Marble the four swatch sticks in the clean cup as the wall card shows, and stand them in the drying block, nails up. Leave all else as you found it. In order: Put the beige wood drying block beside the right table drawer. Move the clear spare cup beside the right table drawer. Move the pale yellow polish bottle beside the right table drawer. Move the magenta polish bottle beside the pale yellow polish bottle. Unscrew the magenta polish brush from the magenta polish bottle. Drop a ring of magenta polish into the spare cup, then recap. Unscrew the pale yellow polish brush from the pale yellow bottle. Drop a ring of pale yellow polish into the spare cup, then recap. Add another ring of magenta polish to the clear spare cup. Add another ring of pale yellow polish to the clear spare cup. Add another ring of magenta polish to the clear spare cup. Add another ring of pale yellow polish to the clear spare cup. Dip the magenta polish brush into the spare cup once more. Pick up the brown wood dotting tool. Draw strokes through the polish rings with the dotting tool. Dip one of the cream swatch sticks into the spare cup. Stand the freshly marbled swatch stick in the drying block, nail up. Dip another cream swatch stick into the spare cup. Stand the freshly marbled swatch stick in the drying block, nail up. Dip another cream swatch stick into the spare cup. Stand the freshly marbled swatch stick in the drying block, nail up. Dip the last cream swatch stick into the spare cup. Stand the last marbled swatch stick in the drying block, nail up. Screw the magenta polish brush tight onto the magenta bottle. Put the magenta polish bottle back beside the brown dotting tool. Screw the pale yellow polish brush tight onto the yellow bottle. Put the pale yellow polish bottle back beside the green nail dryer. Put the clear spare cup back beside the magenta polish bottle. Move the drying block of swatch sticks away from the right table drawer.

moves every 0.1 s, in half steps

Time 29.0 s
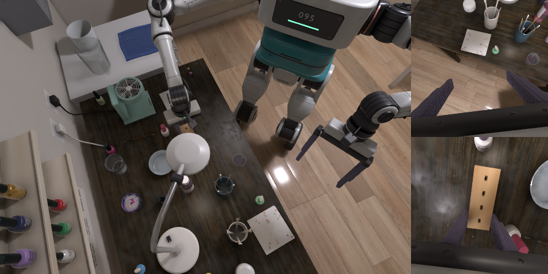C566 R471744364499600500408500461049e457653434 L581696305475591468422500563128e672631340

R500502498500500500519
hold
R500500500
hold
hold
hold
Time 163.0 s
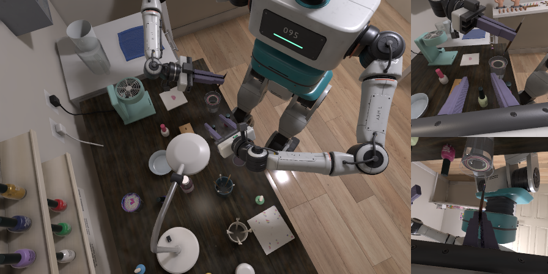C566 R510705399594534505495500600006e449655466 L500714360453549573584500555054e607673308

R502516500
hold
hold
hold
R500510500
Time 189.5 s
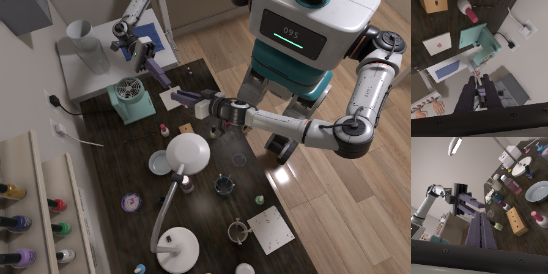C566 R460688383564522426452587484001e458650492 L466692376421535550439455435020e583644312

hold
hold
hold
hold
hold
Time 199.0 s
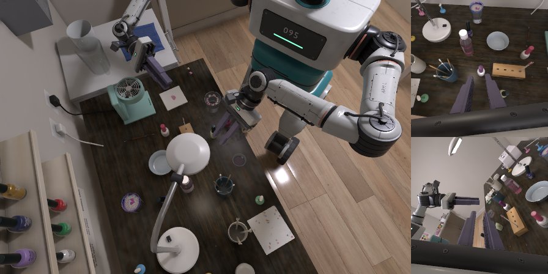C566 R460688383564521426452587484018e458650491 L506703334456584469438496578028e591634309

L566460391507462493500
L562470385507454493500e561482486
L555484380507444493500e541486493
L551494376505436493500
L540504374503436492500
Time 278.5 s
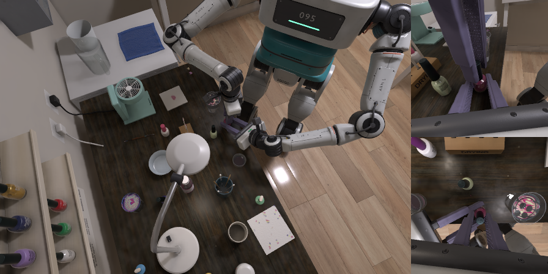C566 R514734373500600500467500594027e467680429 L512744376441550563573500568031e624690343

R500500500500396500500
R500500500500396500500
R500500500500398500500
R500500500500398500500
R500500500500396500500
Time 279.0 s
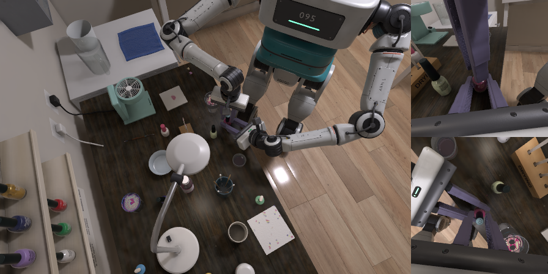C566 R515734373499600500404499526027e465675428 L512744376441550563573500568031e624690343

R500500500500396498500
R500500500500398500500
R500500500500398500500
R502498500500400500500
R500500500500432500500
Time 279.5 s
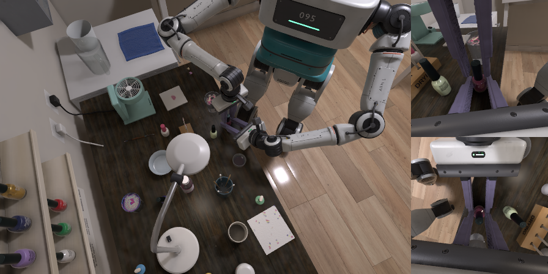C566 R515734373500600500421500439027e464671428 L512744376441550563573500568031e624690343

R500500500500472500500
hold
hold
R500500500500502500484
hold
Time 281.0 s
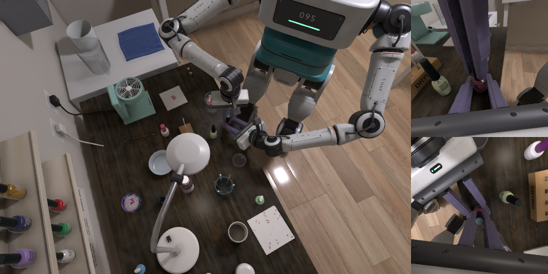C566 R514734373500600500400500505016e464672428 L512744376441550563573500568031e624689343

R500500500500604500500
R502500500500604500500
R502500500498604500500
R502500500498606500500
R500500500500606498500
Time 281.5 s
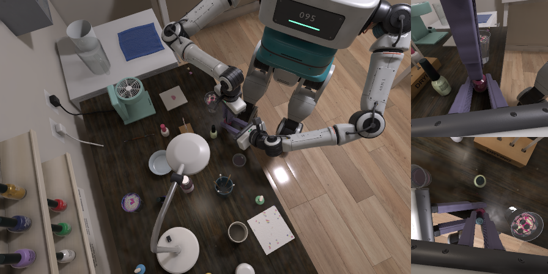C566 R514734373499600500441500580016e466677429 L512744375441550563573500568031e624690343

R502500498500604498500
R502500500500602500500
R502500498498570500500
R500500498498530500500
hold
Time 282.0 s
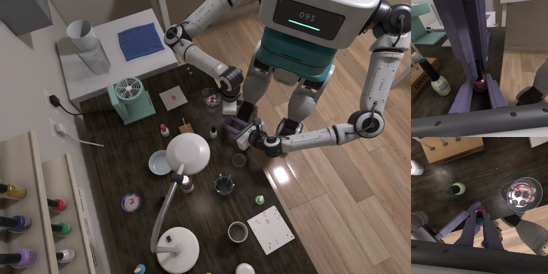C566 R514734373500600500505500600016e468681430 L513744376442550564574500567031e623690343

hold
R502500498500504500518
hold
hold
hold
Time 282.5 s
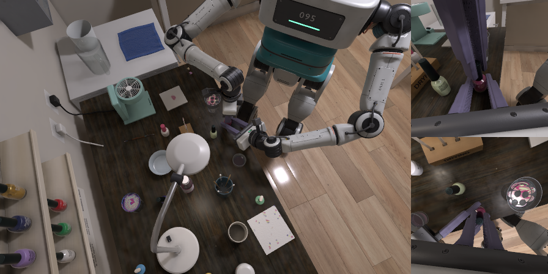C566 R515734373499600501505500600016e468681429 L513744376442550564574500567031e623690343

R500500498
hold
hold
hold
L500500498500500500523
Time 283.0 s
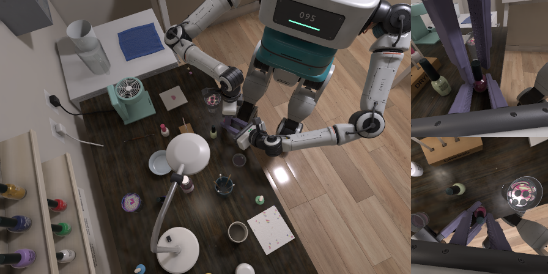C566 R515734373500600500507500600034e468681429 L512744376441550563573500568031e624690343

R500486500e491480495
R500470500e485464492
R498446500498494498500e481444490
R498428500498486496500e479438493
R494444501493460493500e477454513
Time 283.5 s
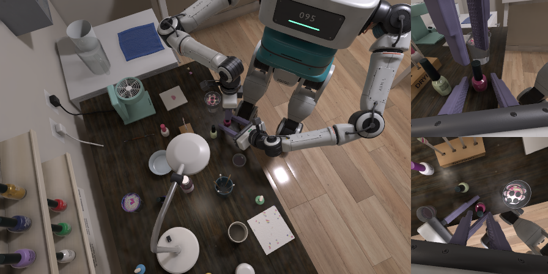C566 R514721373501600498498502600034e464670428 L512744375441550563573500568054e624690343

R492478503486428488500e473480544
R491498505480410486500e474496562
R491502505478406487500
R491502505474406489500e482508567 L505494495
R491502505470406490500 L513490488
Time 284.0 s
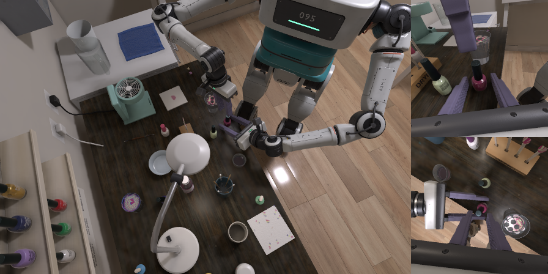C566 R512721374520597486427524564034e457668442 L513743375441550563573500568054e624689343

R491502505469408492500 L521482477
R489500506465408494500 L528476470
R489500506459410497500 L530474466
R489500506456412500500 L528476470
R489500506454414500500 L521482479
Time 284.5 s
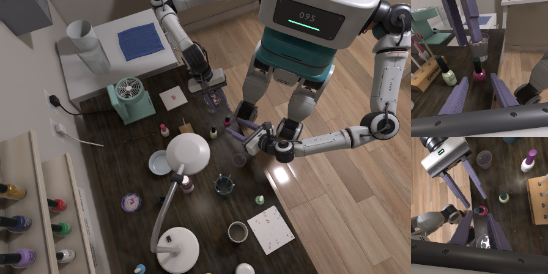C566 R509721376539589477409534478034e455668459 L520737367441550563573500569054e631686340

R490498503450416502500 L512488486
R491500505446418503500 L507496493
R491500505446420503500
R498510500454432504500 L500500500
R509522495464450505500
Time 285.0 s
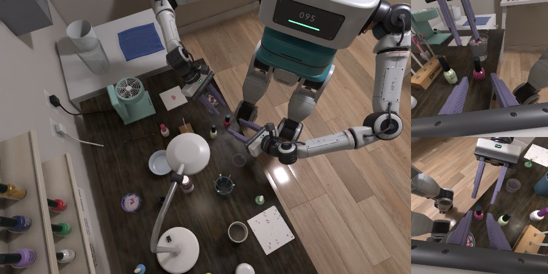C566 R507722376555578471448506415034e455668469 L521736366441550563573500568054e633685339

R517526494478472503500
R517522494
R511514494498498500500
R504506498
hold
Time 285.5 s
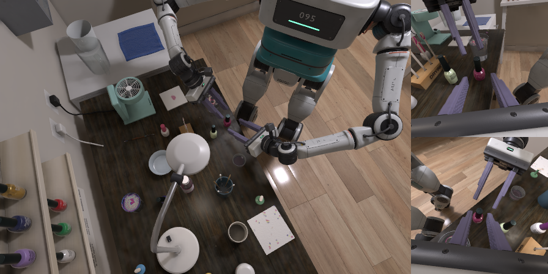C566 R510726375557577471455499411034e456671468 L521736366441550563573500568054e633685339

hold
R508510497
R515520494
R521528491
R523530489
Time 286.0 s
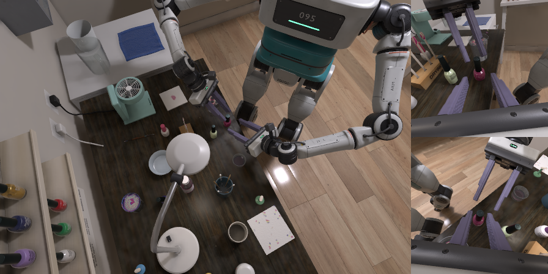C566 R514731373557577471455500411034e457673466 L521736366441550563573500568054e633685339

R519526489502500500500
R513518494
R506508497
R502502500498500500477
hold
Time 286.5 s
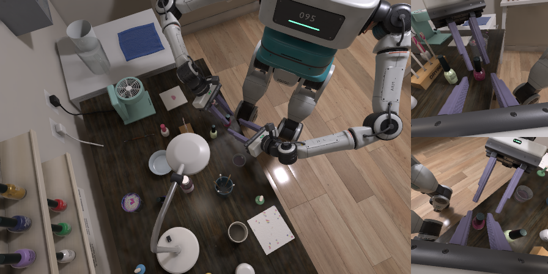C566 R516734372557577471455500411034e458676464 L521736366441550563573500568054e633685339

hold
hold
hold
hold
R500498500
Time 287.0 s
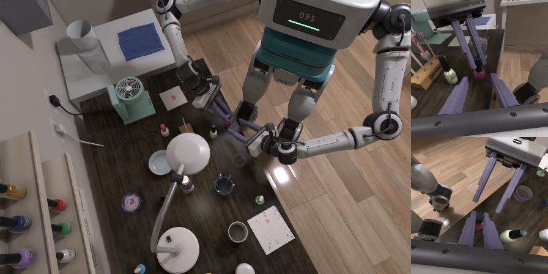C566 R516734372557577471455500411016e458676464 L521736366441550563573500568054e633685339

R500486500500500500493
R500468498
R498446498502502500500
R492430497504506501500
R468422488506518503500
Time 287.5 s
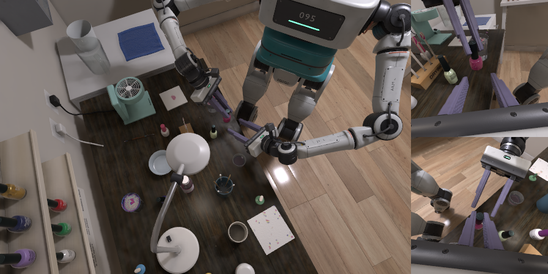C566 R514721371555578470451501413016e456672464 L521736366441550563573500568054e633685339

R445420479511532507500
R421422470515546510500
R405428466520556512500
R392438462518568512500
R386450462514578512500e494468483
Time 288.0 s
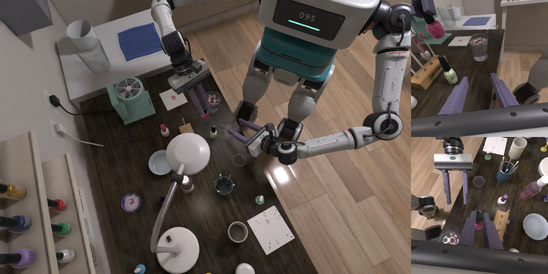C566 R493703364533586462418506442016e454663460 L521736366441550563573500568054e633685339

R383464465507584511500e495470491
R381478467504588512500
R381492469500588512500
R381502471496588513500
R376512474493582511500
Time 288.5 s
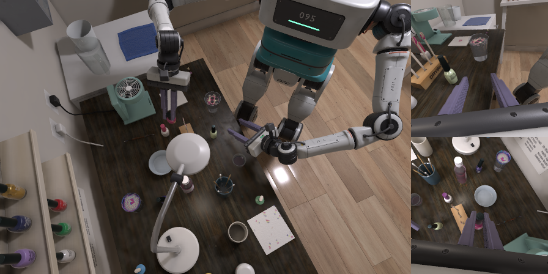C566 R458698354484588456404497527016e453659456 L521736366441550563573500568054e633685339

R372520474493572511500
R374532474491558509500
R380540475489546507500
R384548477489534507500
R384552477489528507500
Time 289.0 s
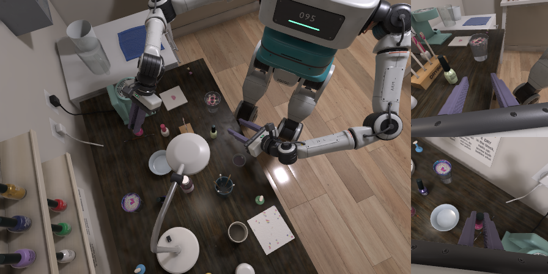C566 R424708348459583462427495568016e455663448 L521736366441550563573500568054e633685339

R384552477489524506500
R386550476489524506500
R394550477489522507500
R405550480491520507500
R432554487495514505500
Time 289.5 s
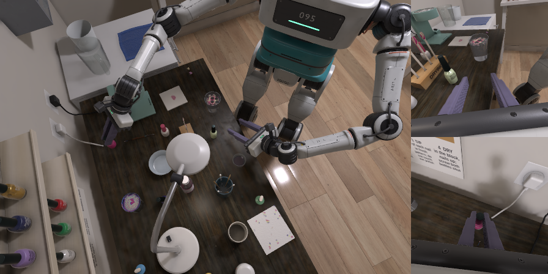C566 R396721342448578465443499582016e459668437 L521736366441550563573500568054e633685339

R459558491496508502500
R481558496496504502500
R496550499
R502536500
R502524500
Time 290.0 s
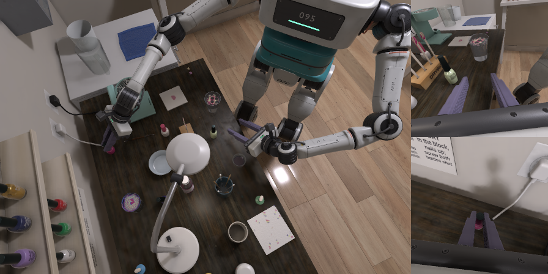C566 R392733341446576465445500584016e462672432 L521736366441550563573500568054e633685339

R500514500
R502506500502500500518
hold
hold
hold
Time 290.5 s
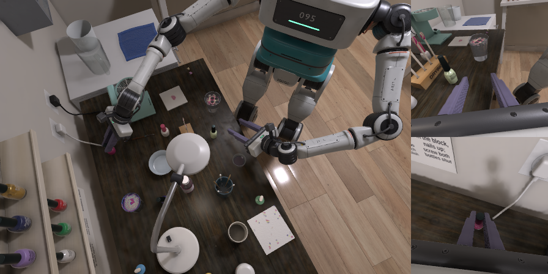C566 R392734341446577465445499584029e463673431 L521736366441550563573500568054e633685339

hold
R500500500
hold
hold
R507488505 L488498487500500500495
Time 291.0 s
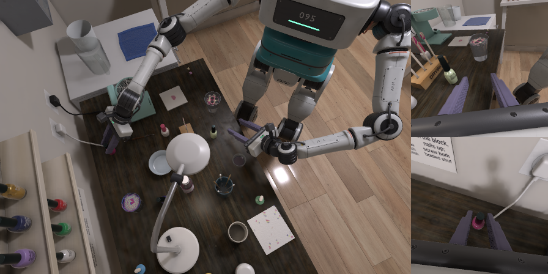C566 R392734341446577465445500584034e463673431 L521736365441550563573500568054e633685339

R518474512 L476496473
R531460518502496500500 L458494455
R543448523506490501500 L444494443
R557446521521470505500 L441498449
R569448515536448510500 L447504467
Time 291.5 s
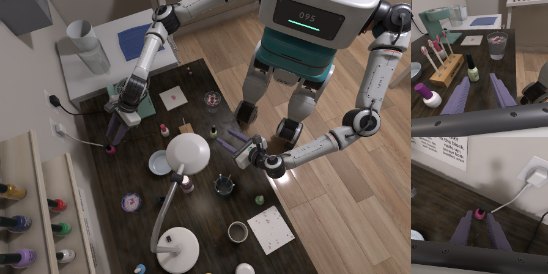C566 R402723346448578465437493577034e458669442 L510735354441549564573500568049e616683341

R576452510546434512500 L462512489
R578456510550426514500 L479514507
R578464510550422514500 L491508507
R580468510548420512500
R582476508544420510500
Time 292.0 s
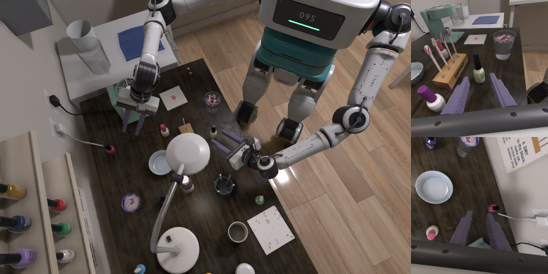C566 R425711349461587470408460503034e455661444 L504737354441550563573500568049e609683344

R584482507540418511500 L500502500
R586490507536416510500
R586498509533414506500e498482498
R584502509533414504500e499482494
R584502511533416504500
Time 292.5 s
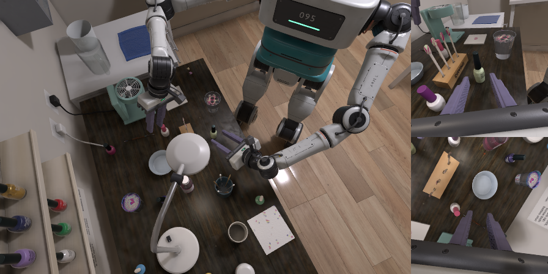C566 R446709351475593473436463432034e455656443 L504737354441550563573500568049e609683344

R586502511533416506500
R586502511531414506500
R584504513531414504500
R586506513529414502500
R586512511526412501500
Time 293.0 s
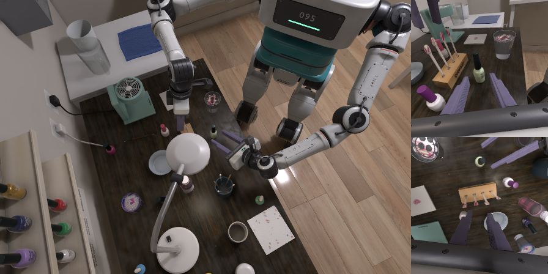C566 R469710355487598486509487401034e457654436 L504737354441550563573500568049e609683344

R588520513524412499500
R590526512520414495500
R588530513515416494500
R578530510513426492500
R564526508509440493500
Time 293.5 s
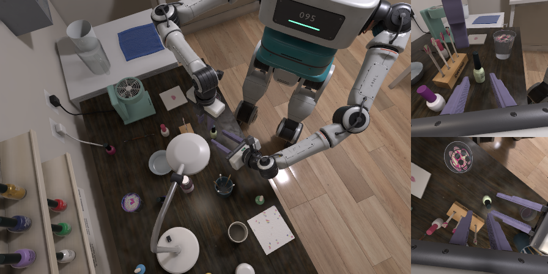C566 R492717358497600497577501436034e461657427 L504737354441550563573500568049e609683344

R545518506507458495500
R529510504505474495500
R512506502502488498500
hold
R500500500
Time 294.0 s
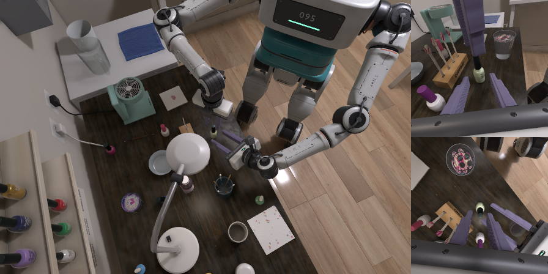C566 R499720359500600500589500455034e462658424 L504737354441550563573500568049e609683344

hold
hold
hold
R500512498 L491506509
R500524498 L482514518
